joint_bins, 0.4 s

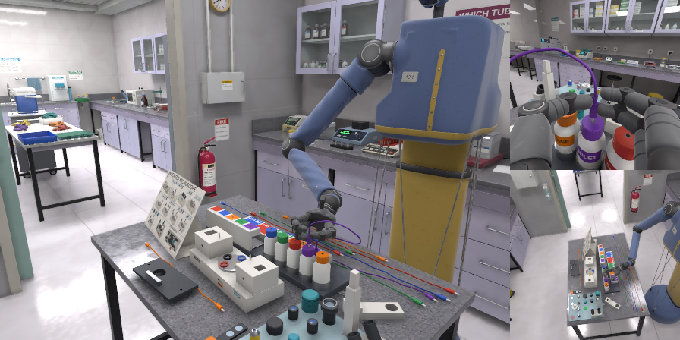R joints 21 38 -70 103 44 -17 122, 793 -96 180, 96 28 -5, 28 -96 2, 8, tips 0 -15 157, 15 17 158, -15 13 161. Torso joints 918. Base. Camera 1671 472 690, -71 -65 -27, -67 74 -1

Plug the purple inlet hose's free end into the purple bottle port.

128 127 128 126 127 129 129 0 128 128 128 128 128 128 128 128 128 128 128 128 128
